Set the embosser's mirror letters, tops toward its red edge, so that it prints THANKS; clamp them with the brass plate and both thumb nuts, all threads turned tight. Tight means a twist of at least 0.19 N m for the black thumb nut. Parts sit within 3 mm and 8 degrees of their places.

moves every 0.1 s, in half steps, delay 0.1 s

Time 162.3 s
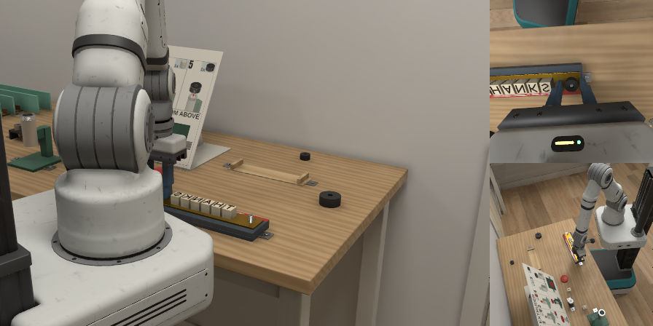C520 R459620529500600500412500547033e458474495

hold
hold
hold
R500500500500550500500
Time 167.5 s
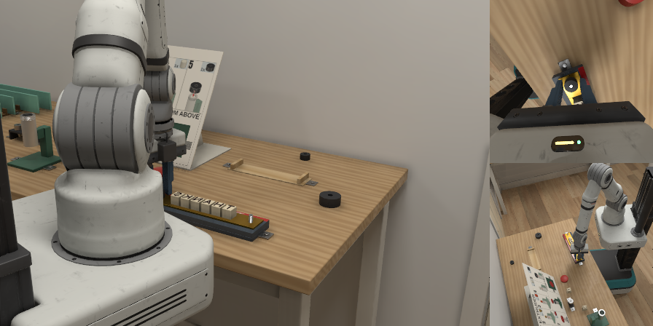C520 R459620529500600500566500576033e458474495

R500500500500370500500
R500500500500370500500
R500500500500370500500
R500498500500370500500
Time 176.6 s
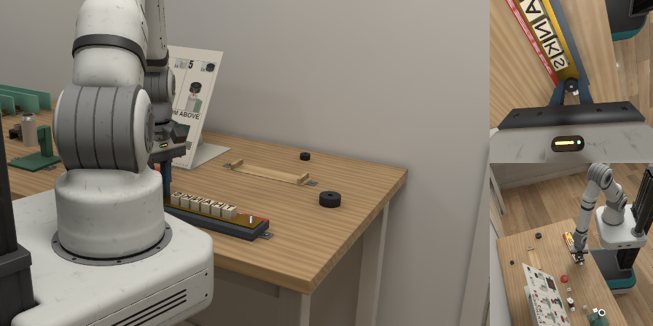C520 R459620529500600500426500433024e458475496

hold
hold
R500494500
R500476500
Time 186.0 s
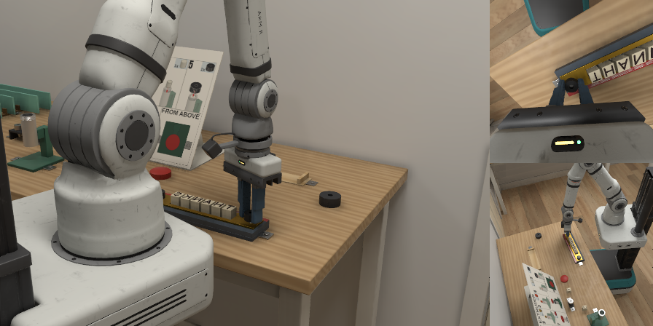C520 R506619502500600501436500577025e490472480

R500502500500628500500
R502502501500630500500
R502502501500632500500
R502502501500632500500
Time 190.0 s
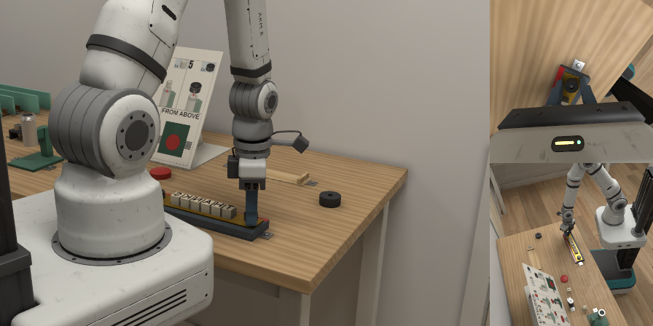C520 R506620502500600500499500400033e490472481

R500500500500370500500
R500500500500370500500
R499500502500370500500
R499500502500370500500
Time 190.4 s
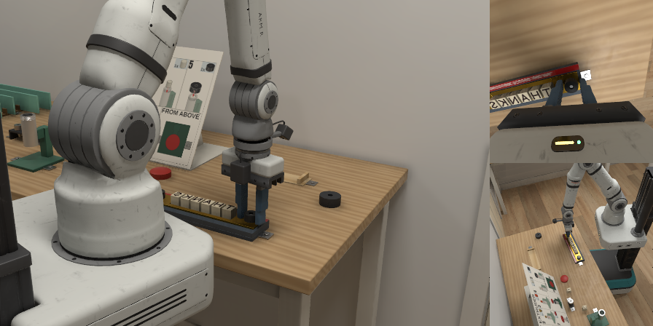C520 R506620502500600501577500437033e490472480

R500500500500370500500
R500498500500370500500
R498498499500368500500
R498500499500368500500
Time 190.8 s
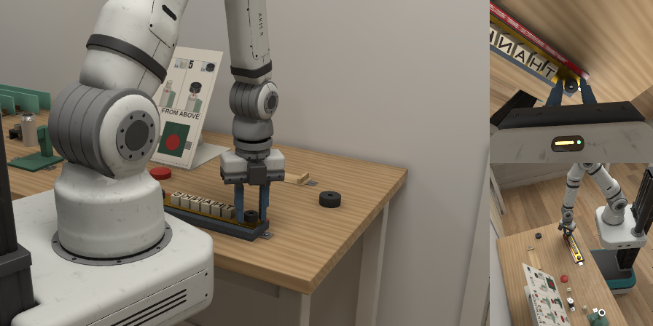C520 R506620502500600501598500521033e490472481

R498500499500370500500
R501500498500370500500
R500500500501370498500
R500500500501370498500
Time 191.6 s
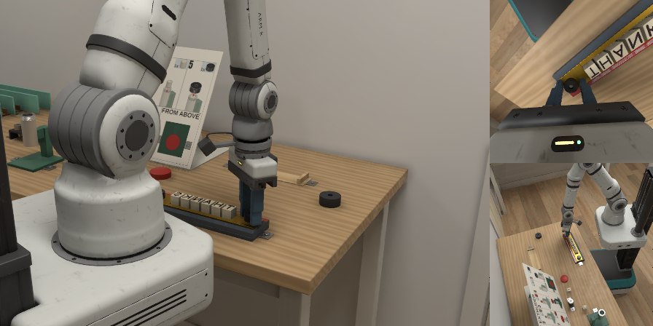C520 R506620502500600500448500586033e490472481

R500498500
hold
hold
hold
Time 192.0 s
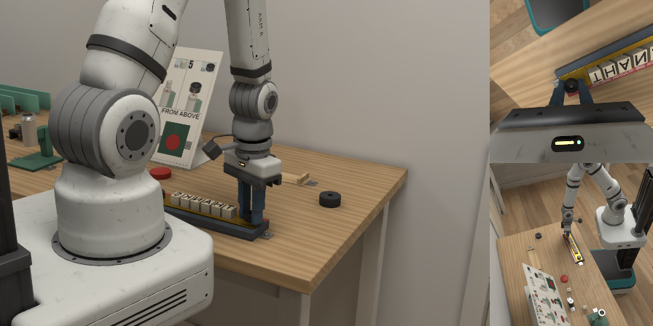C520 R506620502500600500436500577025e490472481

hold
R500500500500550500500
R500500500500600500500
R500500500500628500500
R500500500500630500500
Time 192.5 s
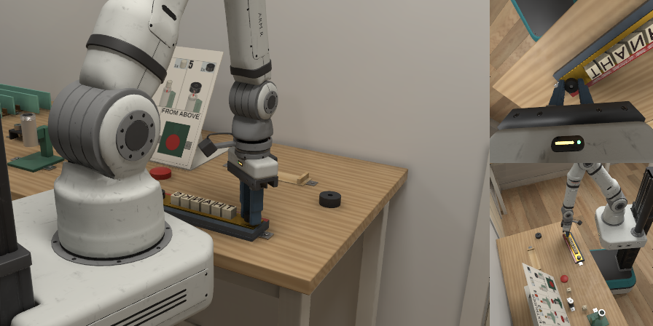C520 R506620502500600500464500593025e490472481

R500500500500630500500
R500500500500630500500
R500500500500630500500
R502500501500630500500
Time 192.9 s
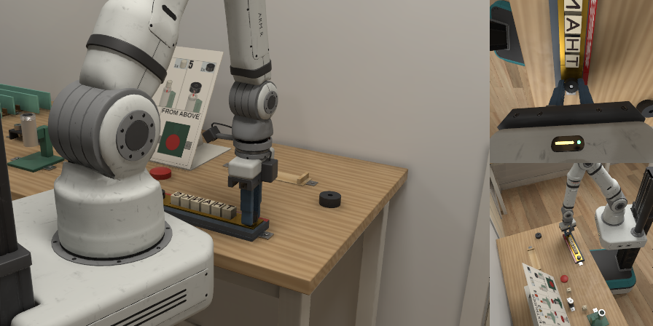C520 R506620502500600500550500587025e490472481

R502500501500630500500
R502500501500632500500
R502500501500632500500
R502500501500630500500
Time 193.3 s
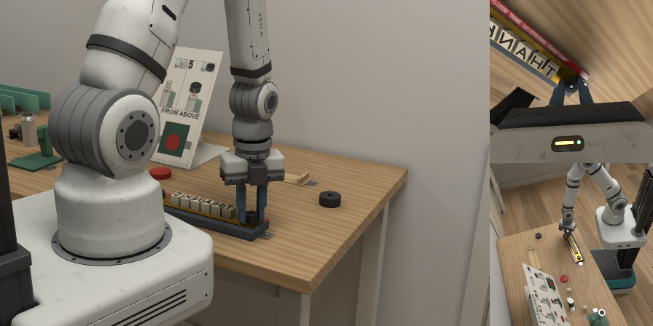C520 R506620502500600500599500515025e490472481

R502500501500630500500
R502500501500630500500
R502500501500630500500
R502500501500630500500
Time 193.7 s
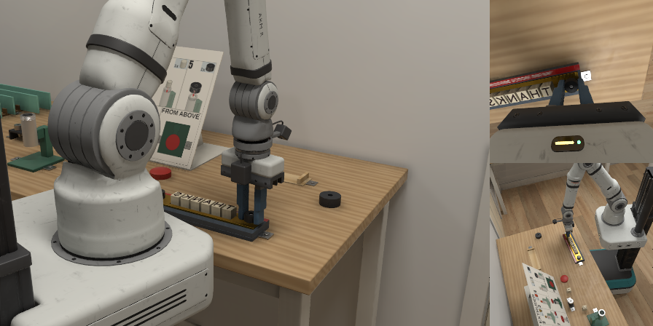C520 R506620502500600500580500440025e490472481

R500500500500630500500
R501500498500630500500
R501500498500630500500
R501500498500630500500
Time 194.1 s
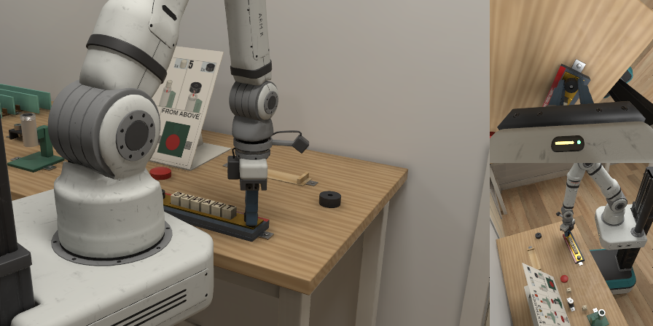C520 R506620502500600500492500400025e490472481

R501500498500630500500
R500500500500630500500
R500500500500630500500
R500500500500630500500
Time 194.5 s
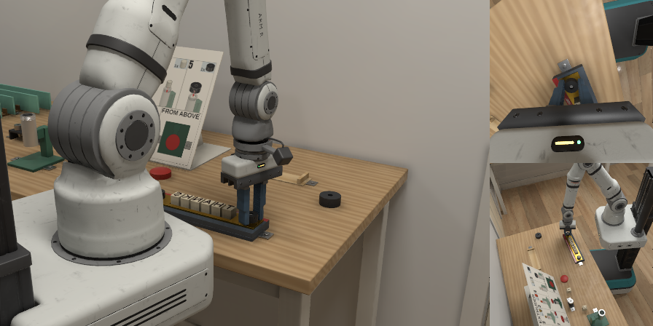C520 R506620502500600500417500444025e490472481

R500500500500632500500
R500500500500624500510
R500500500500580500508
R500500500500534500500
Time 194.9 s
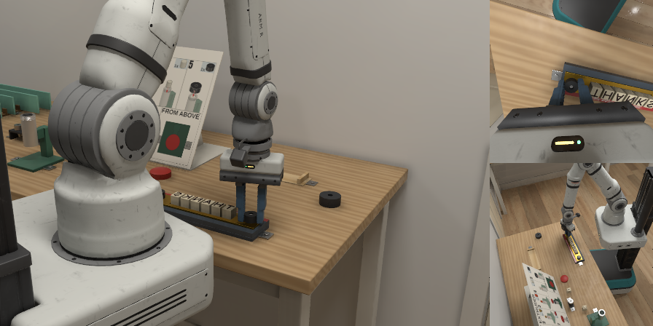C520 R506620502500600500404500529025e490472481

hold
R500500500500492500500
R500498500500450500500
R500498500500402500500
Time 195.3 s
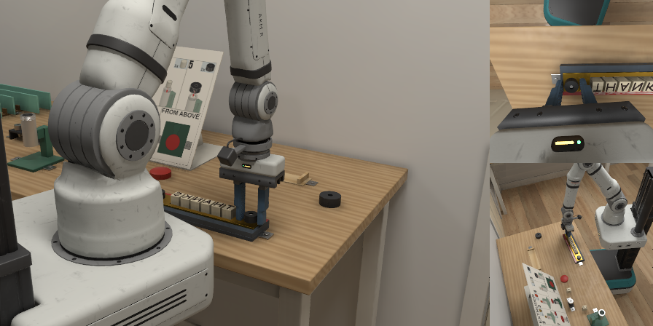C520 R506620502500600500409500542033e490472481

R500500500500376500500
R501500498500370500500
R501500498500370500500
R500500500500370500500
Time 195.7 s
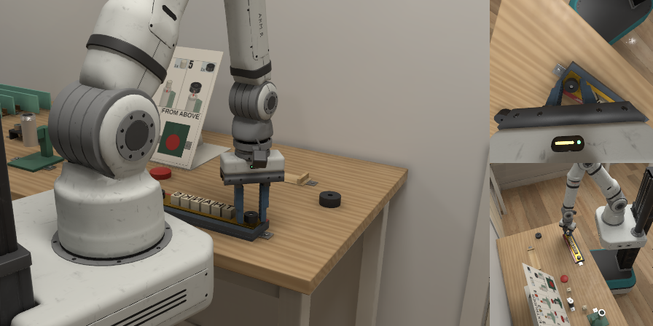C520 R506620502500600500405500468033e490472481

R499500502500370500500
R500500503500370500500
R500498500500370500500
R500500500500370500500
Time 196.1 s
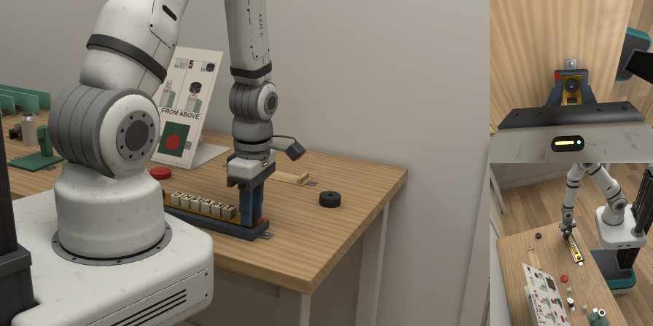C520 R506620502500600501456501410033e490472481

R500500500500370500500
R500500500500370500500
R500500500498368499500
R500500500498368499500
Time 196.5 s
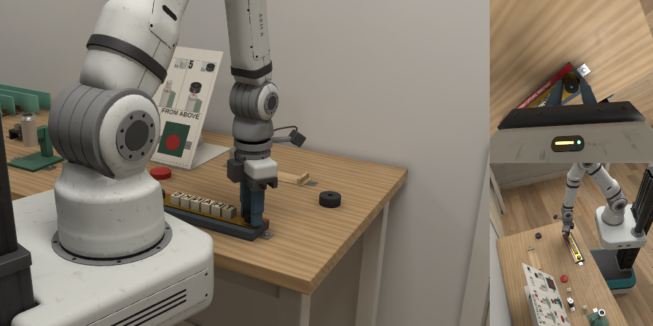C520 R506620502500600501542501409033e490472481

R499500502500370500500
R498498499500370500500
R498498499500370500500
R498500499500370500500
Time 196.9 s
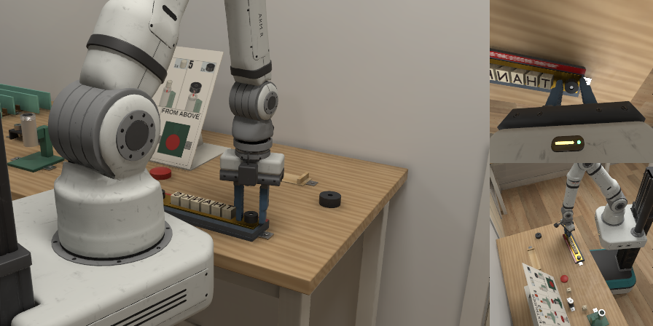C520 R506620502500600501599500488033e490472481

R500500500500370500500
R500500500500370500500
R500500500500370500500
R500500500500370500500
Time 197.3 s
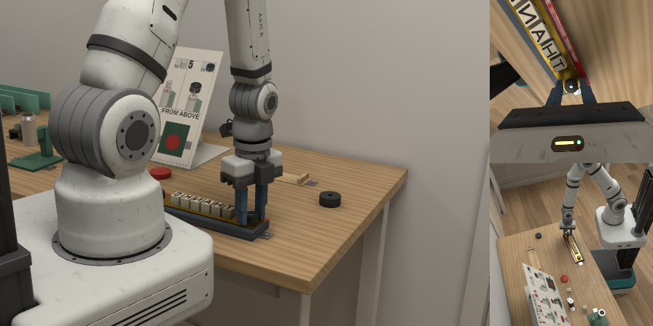C520 R506620502500600501578500562033e490472481

R500500497500370500500
R500498497500370500500
R498500499500370500500
R500500500501378498467
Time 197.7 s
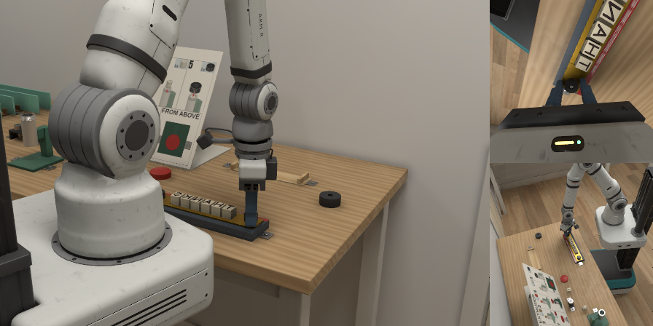C520 R506620502500600500500500600033e490472481

R500500500501420498500
R500498500500466500500
hold
hold
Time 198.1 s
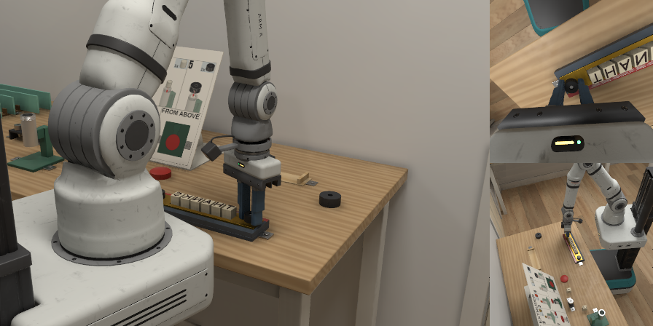C520 R506620502500600500436500577025e490472481

hold
R500500500500550500500
R502500501500600500500
R502500501500628500500
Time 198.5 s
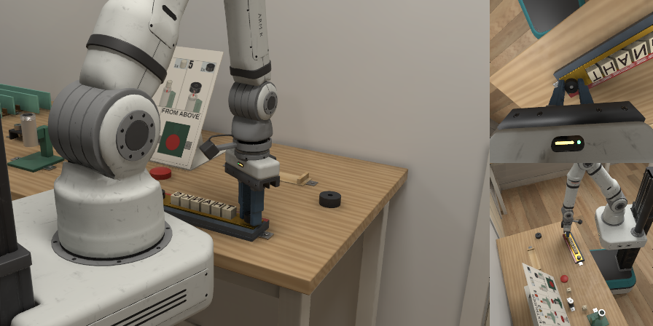C520 R506620502500600500444500583025e490472481

R502500501500630500500
R502500501500630500500
R502500501500630500500
R502500501500630500500
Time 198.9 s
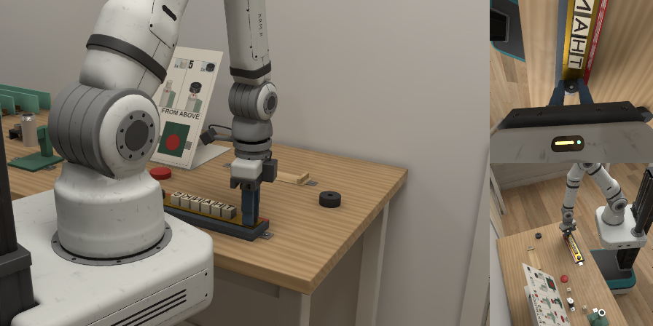C520 R506620502500600500529500596025e490472481

R502500501500630500500
R502500501500630500500
R502500501500630500500
R501500498500630500500
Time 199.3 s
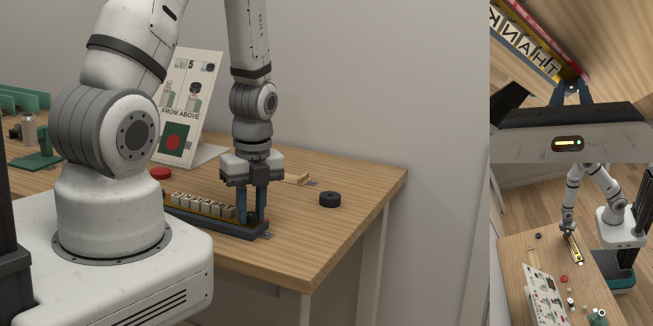C520 R506620502500600500597500526025e490472481

R501500498500630500500
R501500498500630500500
R501500498500630500500
R501500498500630500500
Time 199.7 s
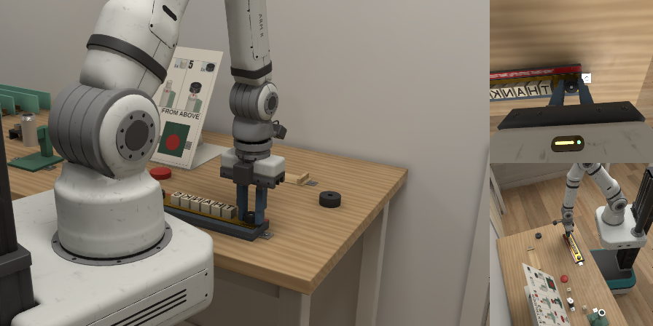C520 R506620502500600500581500441025e490472481

R501500498500630500500
R500500500500630500500
R500500500500630500500
R500500500500630500500
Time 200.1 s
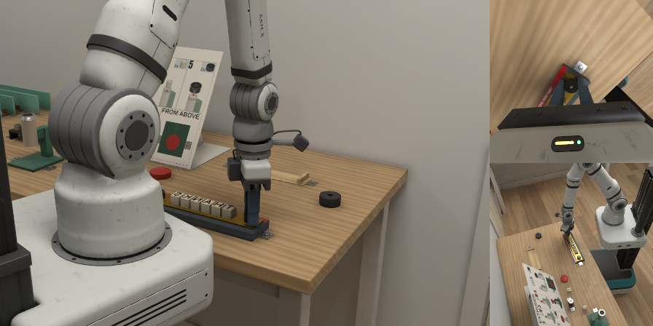C520 R507620502500600500515500401025e491472481

R500500500500630500500
R500500500500630500500
R500500500500630500500
R500500500500630500500
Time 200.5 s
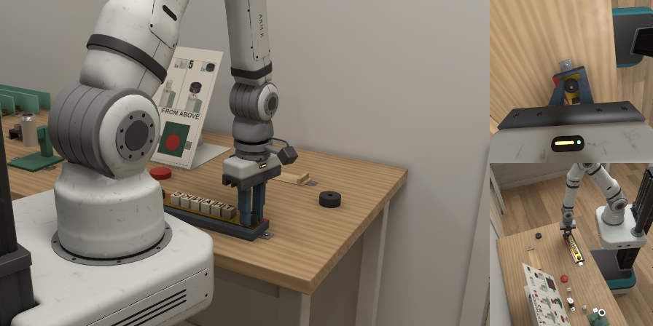C520 R506620502500600500425500434025e491472481

R500500500500630500500
R500500500500632500500
R500500500500622500510
R500500500500580500508
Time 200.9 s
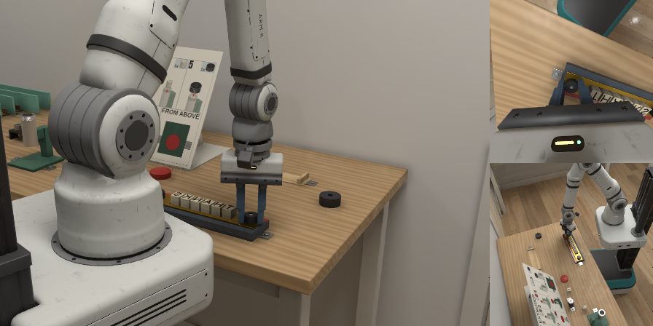C520 R506620502500600500402500519025e491472481

R500500500500534500500
hold
R500500500500492500500
R500500500500450500500
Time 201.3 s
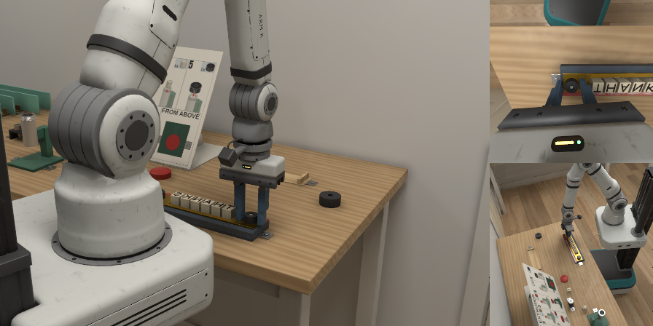C520 R506620502500600500409500542033e491472481

R500498500500404500500
R500498500500376500500
R500500500500370500500
R500500500500370500500
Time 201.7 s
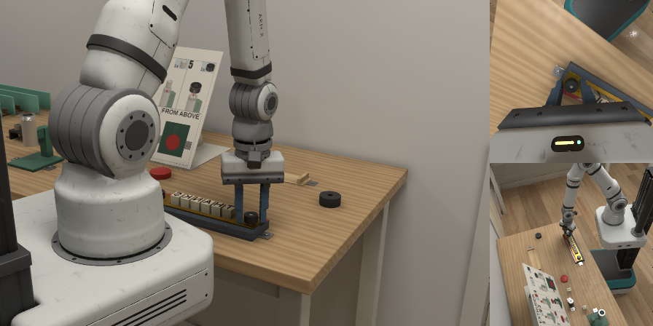C520 R506620502500600500401500489033e490472481

R500500500500370500500
R500500500500370500500
R500500500500370500500
R502500501500370500500
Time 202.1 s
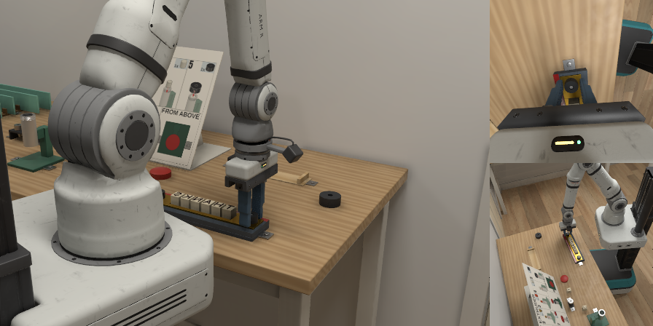C520 R506620502500600500456501410033e491472481

R502498501500368500500
R500500500500368500500
R500500500500370500500
R498500499500370500500
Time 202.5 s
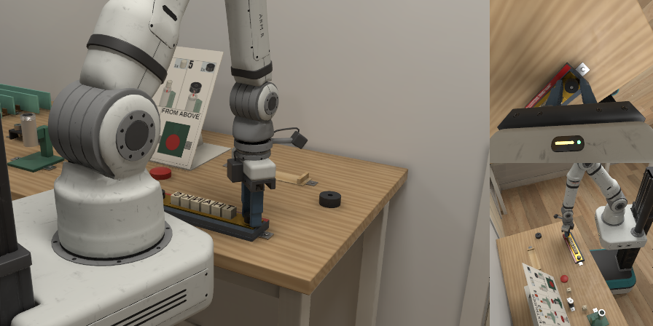C520 R507620502500600501533501406033e491472481

R499500502500370500500
R497500500498370499500
R500500500498370499500
R500498500500370500500
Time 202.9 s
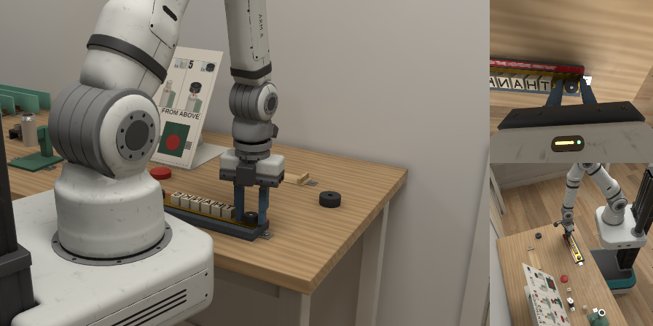C520 R506620502500600500594500467033e490473481

R500498500500370500500
R498500499500370500500
R498500499500370500500
R500500500500370500500
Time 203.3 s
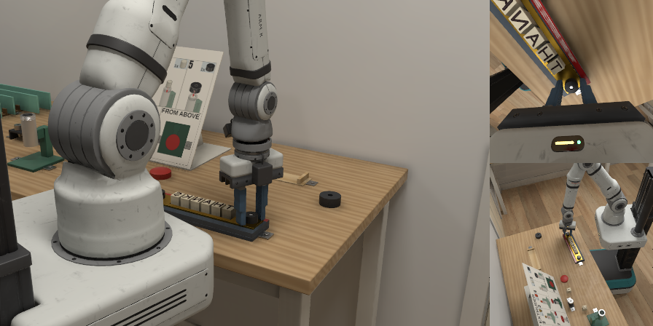C520 R506620502500600500578500563033e490472481

R500500500500370500500
R498500499500370500500
R500500497500370500500
R501498498500370500500
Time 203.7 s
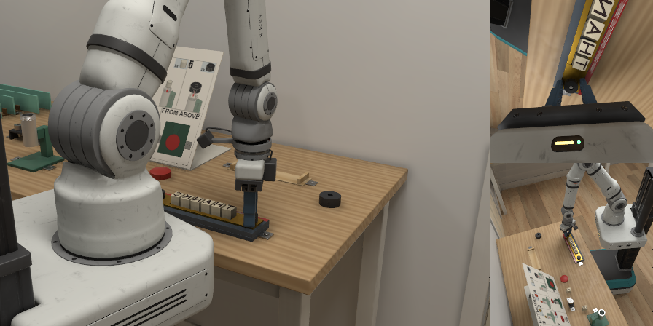C520 R506620502500600500511500599033e490473481

R500500500500378500467
R500500500500420500500
R500500500500466500500
hold
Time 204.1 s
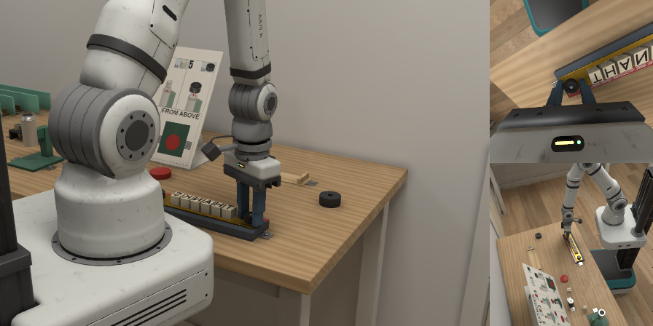C520 R506620502500600500438500578031e490473481

hold
hold
hold
hold
R500500500500550500500
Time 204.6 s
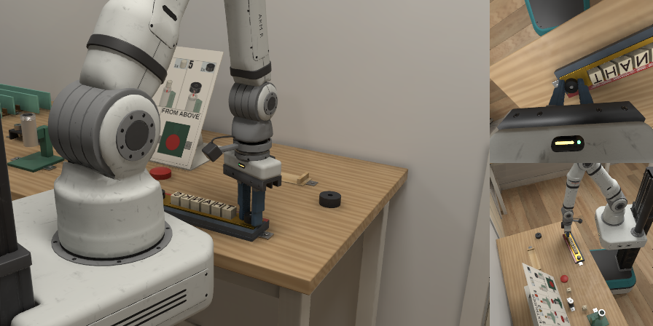C520 R506620502500600500436500576024e490473481

R500500500500600500500
R500500500500628500500
R500500500500628500500
R500500500501630498500
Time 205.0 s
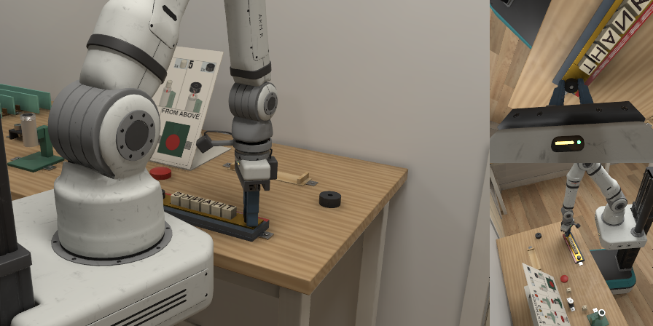C520 R506620502500600500495500600024e490473481

R502500501501630498500
R502500501500630500500
R502500501500630500500
R502500501500630500500
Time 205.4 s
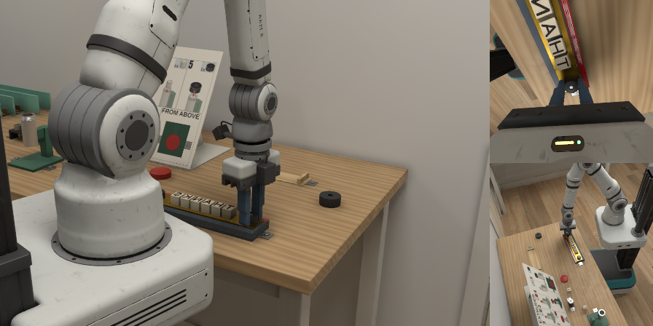C520 R506621502500600500575500566024e490473481

R502500501500630500500
R502500501500630500500
R500500500500630500500
R500500500500630500500
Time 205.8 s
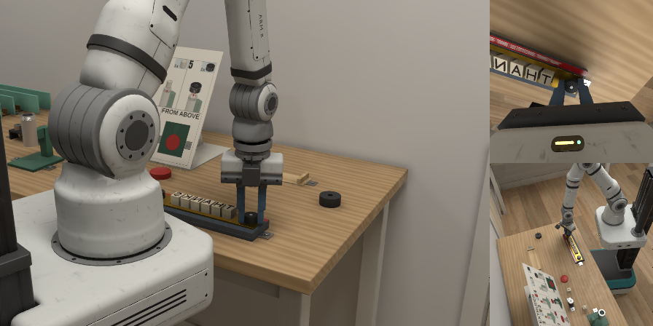C520 R506621502500600500599500483024e491473481

R501500498500626500500
R501500498500598500500
R500500500500566500500
R500500500500548500500
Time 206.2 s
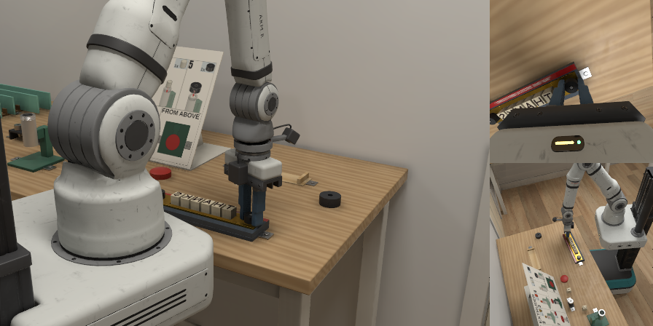C520 R506621502500600500559500420024e491473481

R500500500500544500500
R500500500500544500500
R500500500500544500500
R500500500500544500500
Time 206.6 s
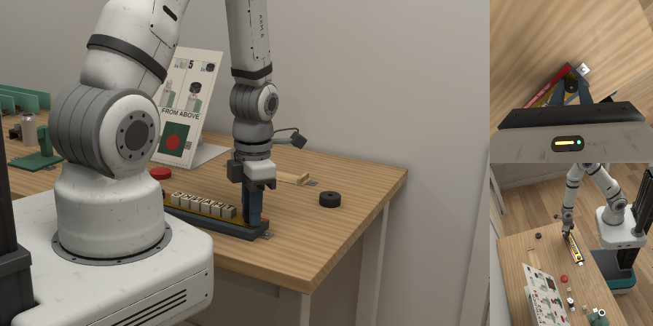C520 R506621502500600500532500405024e491473481

R500500500500544500500
R500500500500542500500
R500500500500542500500
R500500500500544500500
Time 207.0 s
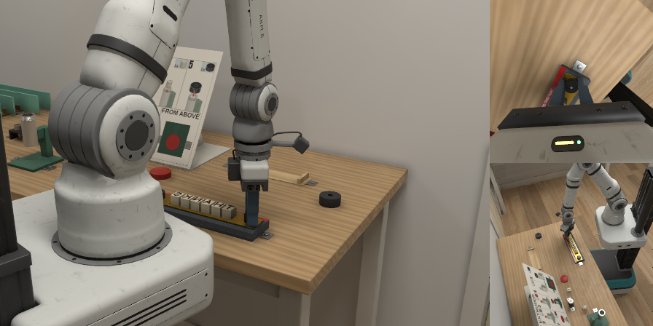C520 R507621502500600500503500400024e491473481

R500500500500550500500
R500500500500576500500
R500500500500606500500
R498500499500626500500
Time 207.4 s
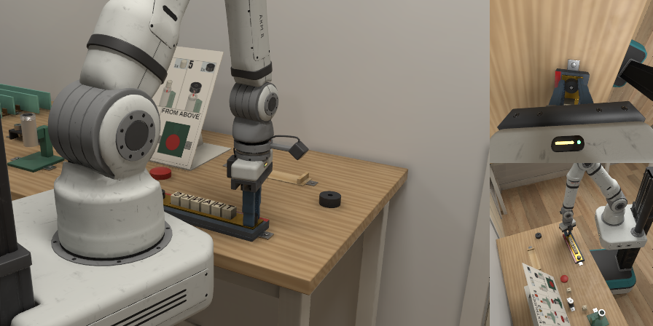C520 R507621502500600500469500405024e491473481

R500500500500626500500
R500500500500598500500
R500500500500566500500
R500500500500548500500
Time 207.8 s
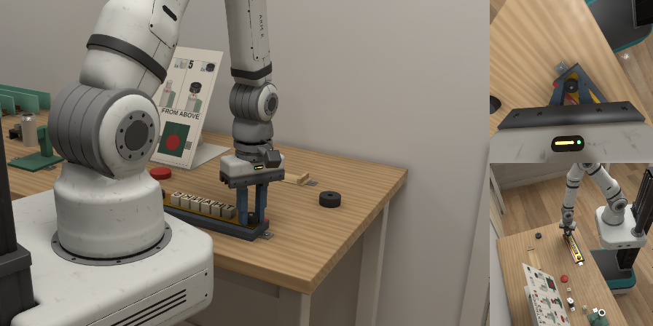C520 R506621502500600500408500460024e491473481

R500500500500544500500
R500500500500544500500
R500500500500542500500
R500500500500542500500
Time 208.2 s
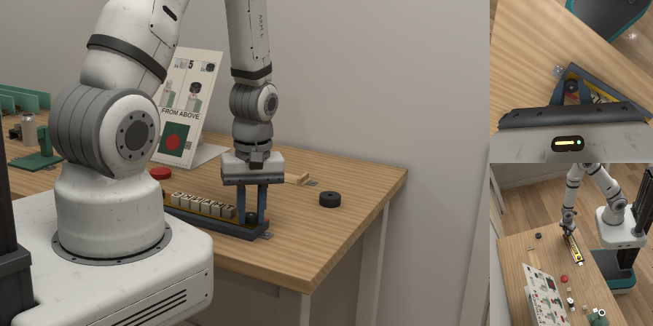C520 R506621502500600500401500490024e491473481

R500500500500544500500
R500500500500544500500
R500500500500542500500
R500500500500542500500
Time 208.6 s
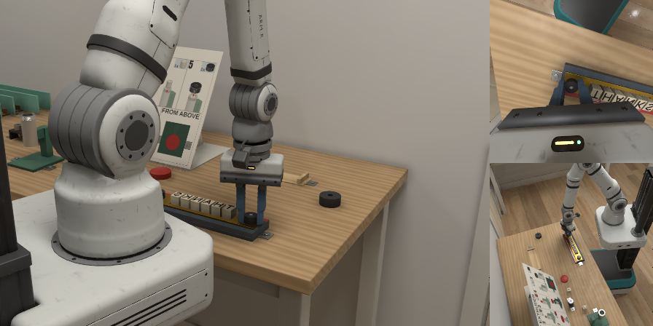C520 R506621502500600500402500519024e491473481

R500500500500540500510
R500500500500528500509
hold
hold
